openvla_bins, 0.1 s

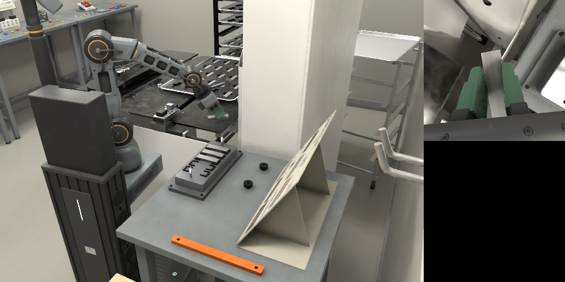R 29 -112 1478, 55 67 50, 20 48 -86, 21. Base. Camera 1660, -3 -87 -49

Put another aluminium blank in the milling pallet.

124 137 111 130 140 134 26 128 128 128
